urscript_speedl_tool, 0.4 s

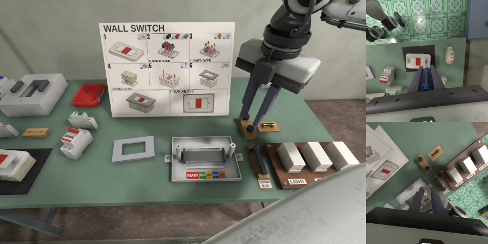R 169 309 297, 0 100 0, 69 0 -72, 26. L -527 310 233, -1 100 0, -100 -1 -10, 25. Base. Head -25 48. Camera 456, 0 74 67, 100 0 0

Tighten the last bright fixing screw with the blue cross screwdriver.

speedl(in_tool([0.000, 0.000, 0.000, 0.00, 0.00, 0.00]), a=5) # right
rq_move(203) # right
speedl(in_tool([0.004, 0.003, -0.015, 0.01, -0.01, 0.01]), a=5) # left
rq_move(255) # left
set_base([0.000, 0.000, 0.000])
set_head([0.00, 0.00])
